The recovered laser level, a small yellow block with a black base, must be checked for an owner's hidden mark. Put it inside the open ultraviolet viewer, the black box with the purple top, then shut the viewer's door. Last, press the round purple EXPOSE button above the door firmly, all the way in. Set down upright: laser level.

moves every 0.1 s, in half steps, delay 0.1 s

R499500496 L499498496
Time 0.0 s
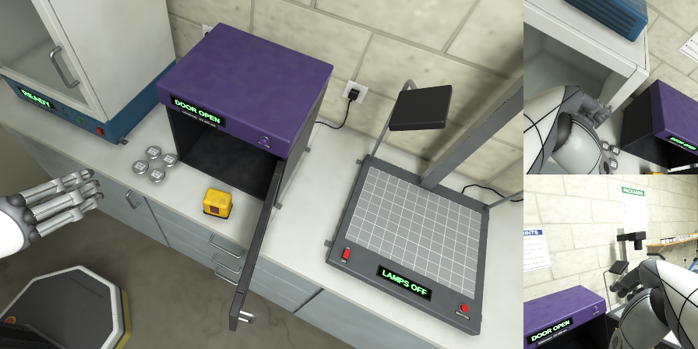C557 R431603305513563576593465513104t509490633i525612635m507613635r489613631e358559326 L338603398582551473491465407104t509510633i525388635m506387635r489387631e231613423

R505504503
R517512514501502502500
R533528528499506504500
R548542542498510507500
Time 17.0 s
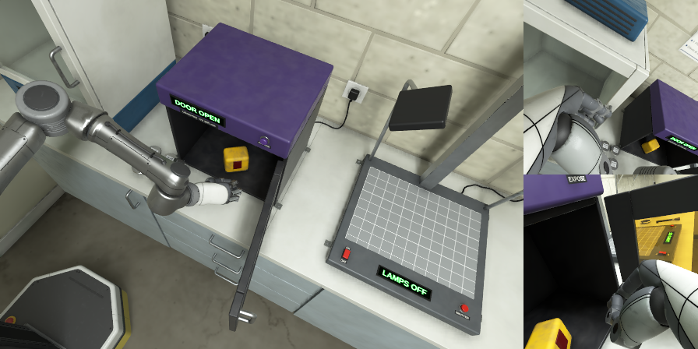C557 R488710375516568571598500478000t523559602i517572639m505553604r487554607e385640376 L339603398582551473491465407104t509510633i525388635m506387635r489387631e232613422

Rt500497491m501497490r501497479
Rt500498498i500495499m500499494r500500494
R499496496t500498498m500500495r500500497
R503486489i500496499
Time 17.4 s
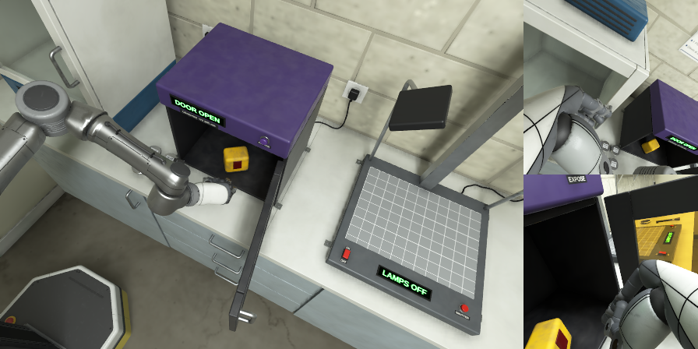C557 R488710375516568571598500478000t522549590i518554635m507547582r489543572e385640376 L338603398582551473491465407104t509510633i525388635m506387635r489387631e232613422

R510470478501502502500t500499497
R518450461499504504500
R525434449499504504500
R529422442499504504500e534440475
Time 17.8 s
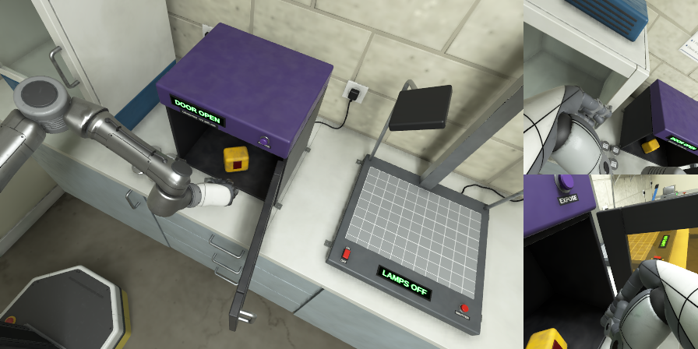C557 R491702370516569571597502476000t522548587i519551634m507547580r489543571e388636374 L338603398582551473491465407104t509510633i525388635m506387635r489387631e232613422

R532418438499506504500e533436471
R531418437499506504500e531440470
R529418437499506504500e530446468
R532416438499504504500e532448466
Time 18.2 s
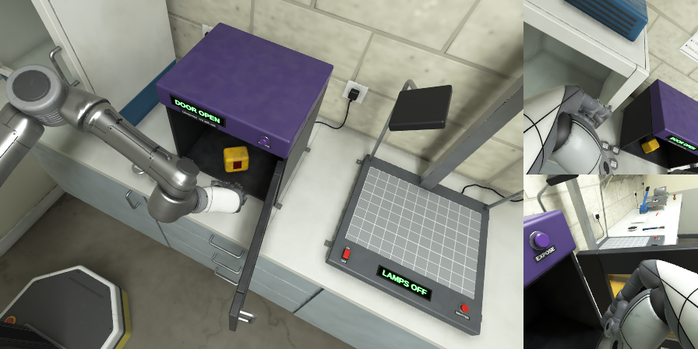C557 R497685356517570570596505472000t523548587i519551634m507547580r489543571e395622368 L339603398582551473491465407104t509510633i525388635m506387635r489387631e232613422

R533420436499504504500e534450461
R540430430499504504500
R548446423500502506500
R560470420498498507500
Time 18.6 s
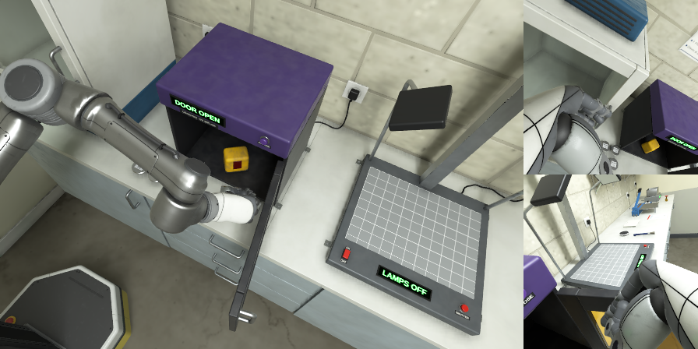C557 R506669342516571569595508470000t523548587i519551634m507547580r489543571e403611359 L338603398582551473491465407104t509510633i525388635m506387635r489387631e232613422

R566490418498494507500
R566508420498492509500e587514427
R560520428500494508500e577520429
R528538452501496504500e548526459
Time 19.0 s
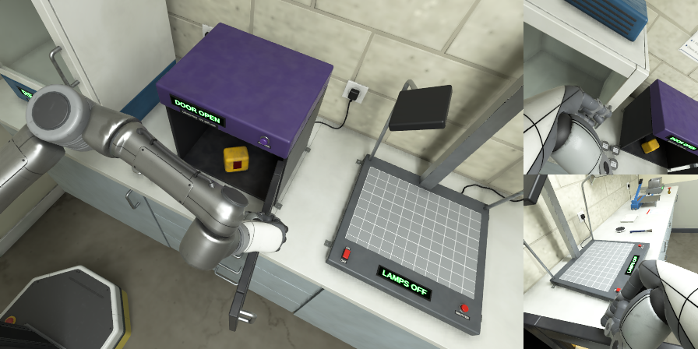C557 R520668325508573568595515474000t523548587i519551634m507547580r489543571e421611344 L339603398582551473491465407104t509510633i525388635m506387635r489387631e232613422

R490550480500498500500e517524493
R454544505e488510522
R429528521502500499500
R414514534504500499500
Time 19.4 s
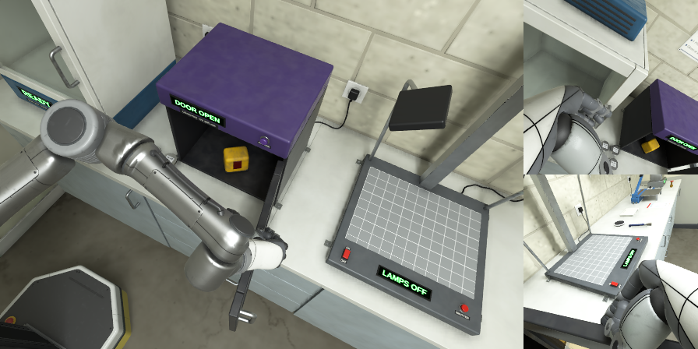C557 R517677322506572569596516475000t523548586i519551634m507547580r489543571e426614340 L339603398581551473491465407104t509510633i525388635m506387635r489387631e231613422

R408514542504500499500
R413514551504500499500e432482553
R421514559506500498500e429484550
R426514568506500498500e425490549
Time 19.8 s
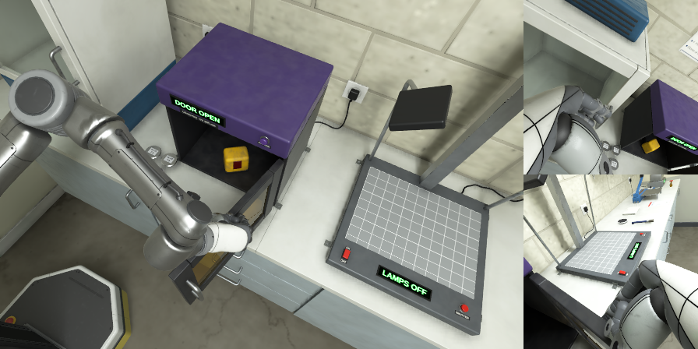C557 R498677332508570571596515475000t522547587i518554635m507547580r489543571e413609351 L338603398582551473491465407104t509510633i525388635m506387635r489387631e232613422

R433516576506500498500t500501500i501496499
R442516586506500498500
R452512593508500498500i501496499
R463498592508502498500i500499500
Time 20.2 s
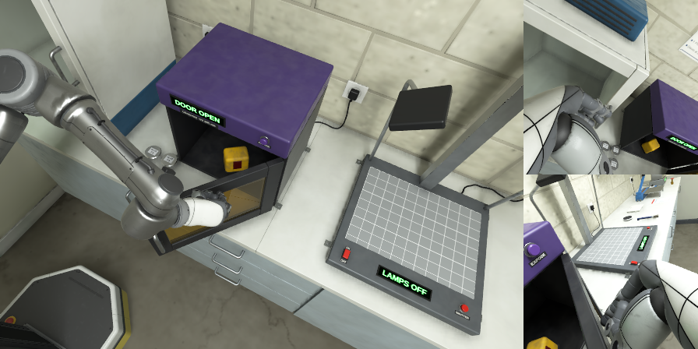C557 R485680349510568573595515474000t522548587i519551634m507547580r489543571e396608361 L339603398581551473491465407104t509510633i525388635m506387635r489387631e232614422

R469496593506504498500i500501500e426506532
R480496594506504498500e435508525
R492498592505504496500e446514522
R502498585503504497500
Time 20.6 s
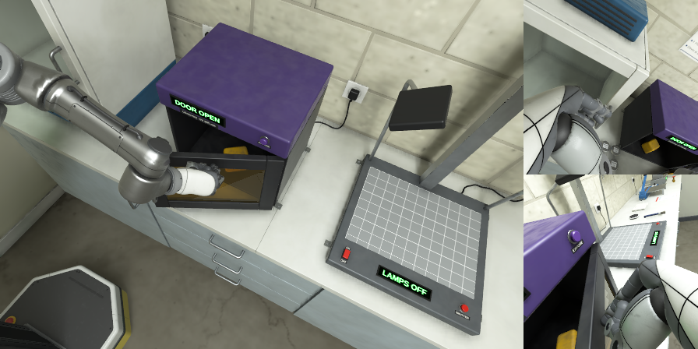C557 R480679370513564576595515472000t523548587i519551634m507547580r489543571e380609369 L338603398582551473491465407104t509510633i525388635m506387635r489387631e232613422

R509500574504504499500i499503501
R514500561i499500500
R514498548502502499500
R513498536i500498499
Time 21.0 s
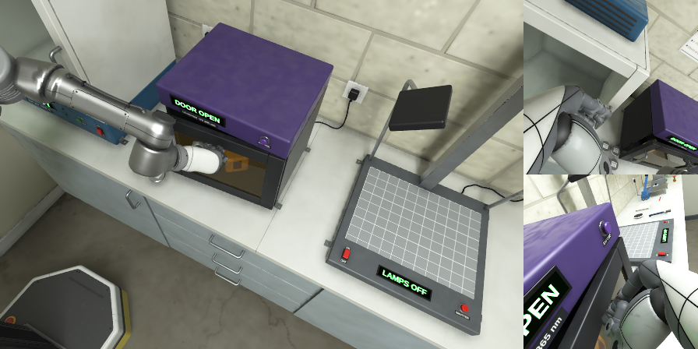C557 R482679386515563576594514470000t523548587i518553635m507547580r489543571e374612371 L339603399582551473491465407104t509510633i525388635m506387635r489387631e232613422

R508498529
R505498517i500498500
Ri500501501
hold
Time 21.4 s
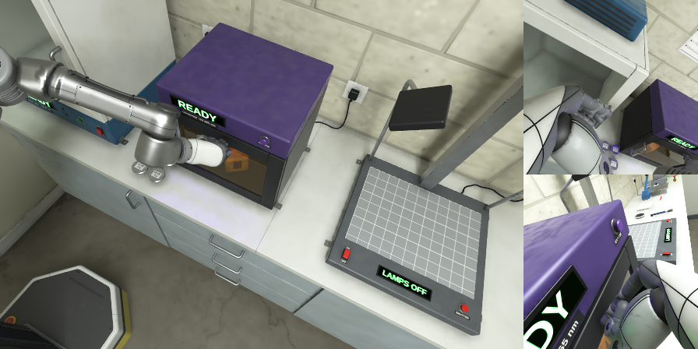C557 R484679390516563576594514469000t523548587i519550634m507547580r489543571e374613372 L338603398582551473491466407104t509510633i525388635m506387635r489387631e232613422

R502498506i500501500
R501498504i500503501
R504494491501500498500
R504488472501502496500
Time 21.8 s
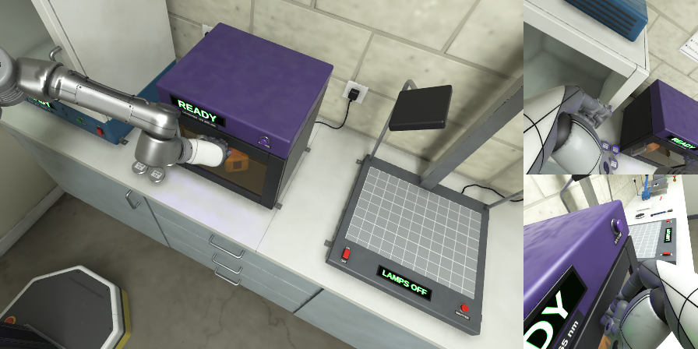C557 R484679390516563576594514469000t523548587i519550634m507547580r489543571e374613372 L338603398582551473491465407104t509510633i525388635m506387635r489387631e232613422

R511478447498506492500i499503501e509492495
R522466427499510490500i499500500e514488492
R543456425498512486500e524492491
R558450435497514484500i500499500
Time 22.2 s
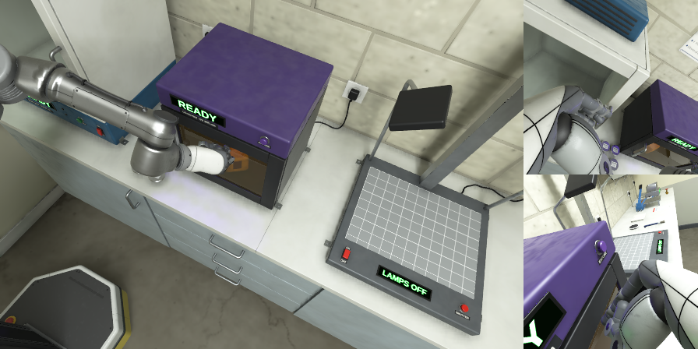C557 R488674379524562575593508464000t523548587i518553635m507547580r489543571e375611371 L338603399582551473491465407104t509510633i525388635m506387635r489387631e232613422

R570448448497514484500
R569452459497514484500
R562460476497512484500
R550468494499510488500
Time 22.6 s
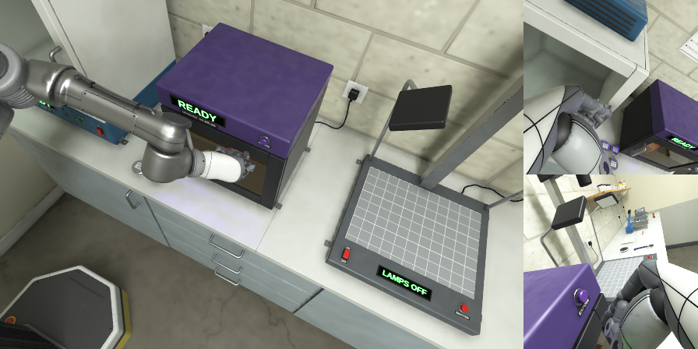C557 R504663369538560570589496455000t523548587i519551634m507547580r489543571e383611369 L339603398582551473491465407104t509510633i525388635m506387635r489387631e232613422

R532482509
R517492522e510500497
R512496526e506502498
R509498522e504504501
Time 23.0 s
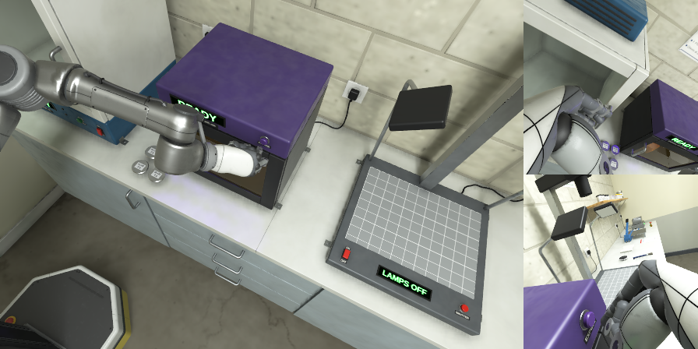C557 R511660372542559569588493452000t523548587i519551634m507547580r489543571e387611368 L339603398582551473491465407104t509510633i525388635m506387635r489387631e232613422

R508500521e504506501
R507498517e506504500
R503498510e504502499
R503498510
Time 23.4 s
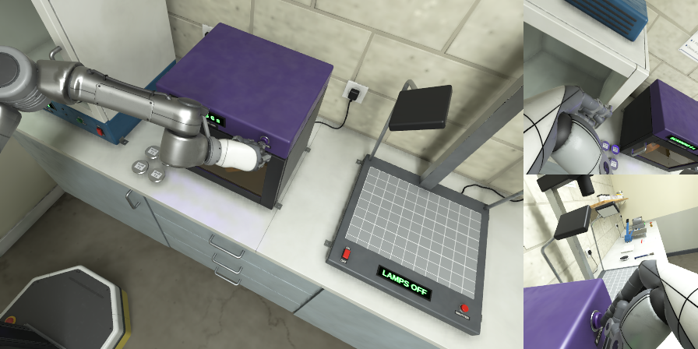C557 R512660375543559568587493452000t523548587i519550634m507547580r489543571e388611367 L338603398582551473491465407104t509510633i525388635m506387635r489387631e232613422

L501500502
Ri499503501
R500500506
R495500497i499504501
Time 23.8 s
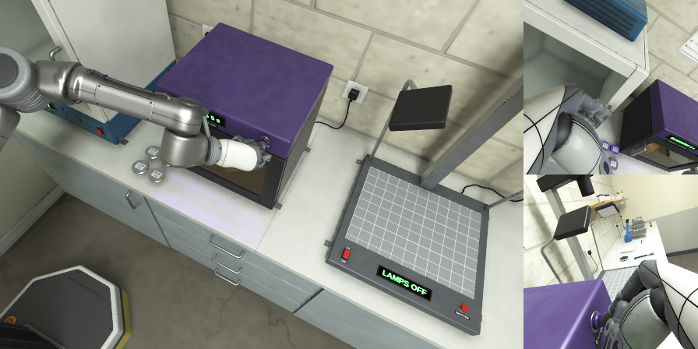C557 R513660375543559568587493452000t522548587i519550634m507547580r489543571e388611367 L338603398582551473491465407104t509510633i525388635m506387635r489387631e232613422

R489500484i499504501
R482500459500502500500
R473498437500506500500i499504501
R470496419500512500500i500502501
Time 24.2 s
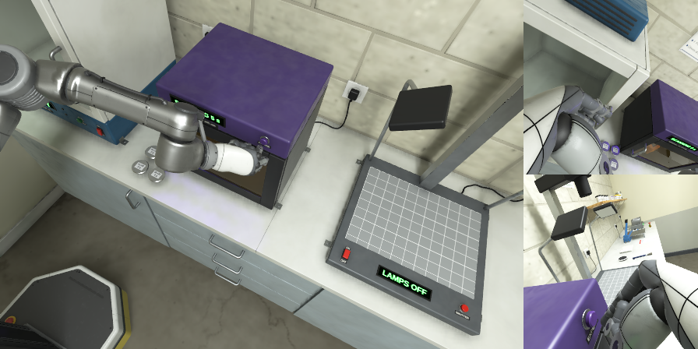C557 R510661370543559568587493451000t522548587i519551634m507547580r489543571e386611368 L339603399581551473491465407104t509510633i525388635m506387635r489387631e232613422

R468496413500516500500e486494502
R474498418500518500500i500501500e488492501 L497498497
R480500431500518500500i500499500e490494501
R485500450500514500500
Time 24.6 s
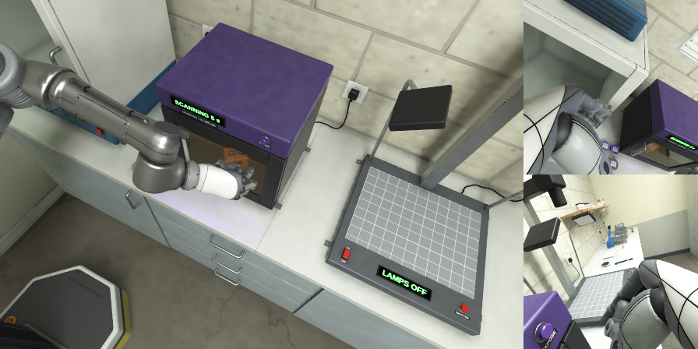C557 R504660352551559562580492441000t523548587i519552635m507547580r489543571e383610368 L338603398582551473491465407104t509510633i525388635m506387635r489387631e232613422

R490500465500510500500
R494498481
hold
hold
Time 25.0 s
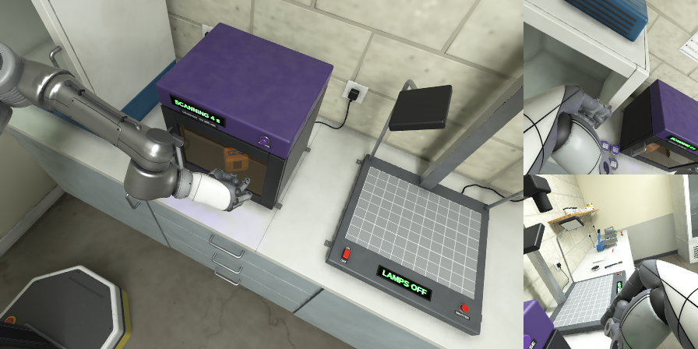C557 R503660346555559559577492436000t523548587i519552634m507547580r489543571e382610368 L339603398582551473491465407104t509510633i525388635m506387635r489387631e232613422

R497500497
hold
hold
Rt499500508i499509502m500500504r500500501
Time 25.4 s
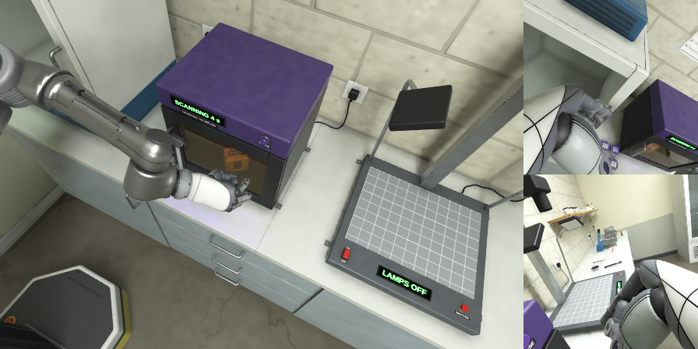C557 R503660346555559559577492436000t523548587i519552634m507547580r489543571e382610368 L339603398582551473491465407104t509510633i525388635m506387635r489387631e232613422

Rt496492531i500529505m499501521r500498514
Rt490467545i501548503m498523544r498511541
Rt488448535i504543499m500558547r497541556
Rt491454515i506531496m501560530r497567542
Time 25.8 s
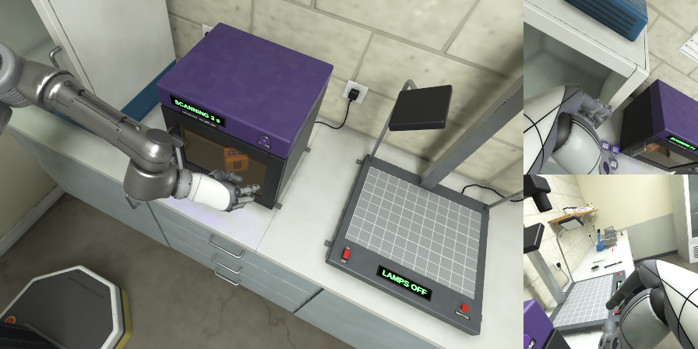C557 R503660346555559559577492436029t516529628i519590639m505558617r488546602e382610368 L339603398582551473491465407104t509510633i525388635m506387635r489387631e232613422

Rt496473500r500550518
Rt498489498i503507498m501516500r503525501
Rr502512498
hold
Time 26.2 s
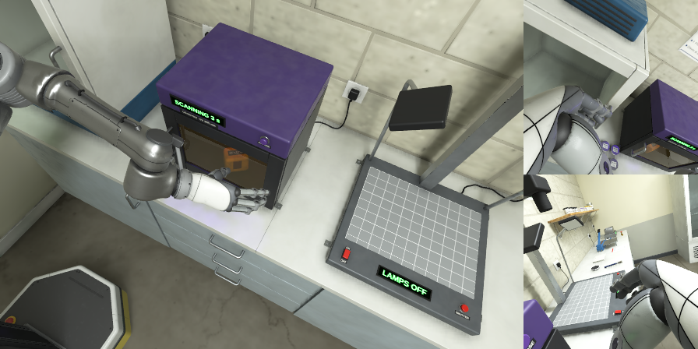C557 R503660346555559559577492436104t509490633i524612635m507611636r488606632e382610368 L339603398582551473491465407104t509510633i525388635m506387635r489387631e232613422

hold
hold
hold
hold
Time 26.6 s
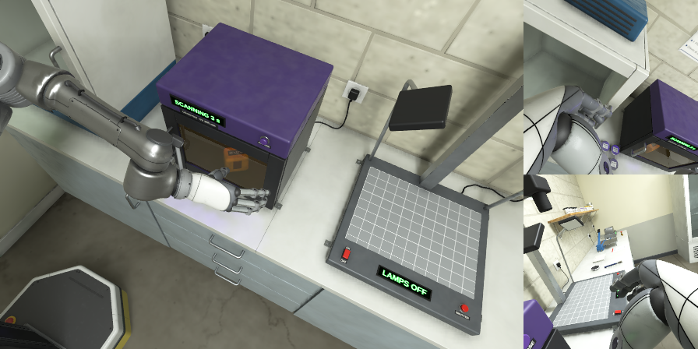C557 R503660346555559559577492436104t509489633i525612635m507613635r488613631e382610368 L339603398582551473491465407104t509510633i525388635m506387635r489387631e232613422

hold
hold
hold
hold
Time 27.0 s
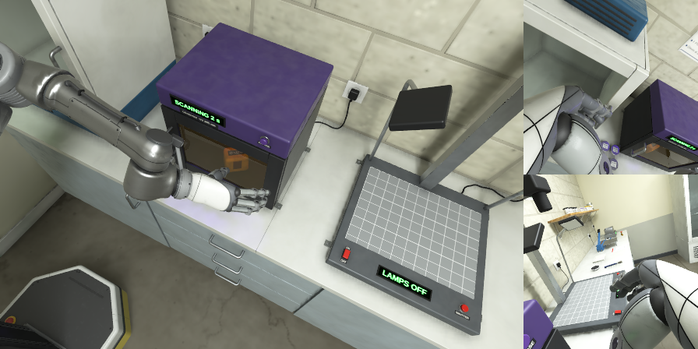C557 R503660346555559559577492436104t509489633i525612635m507613635r488613631e382610368 L339603398582551473491465407104t509510633i525388635m506387635r489387631e232613422

hold
hold
hold
hold
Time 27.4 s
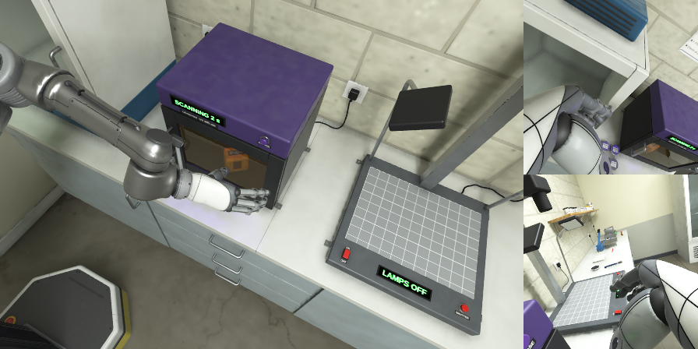C557 R503660346555559559577492436104t509489633i525612635m507613635r488613631e382610368 L339603398582551473491465407104t509510633i525388635m506387635r489387631e232613422

done
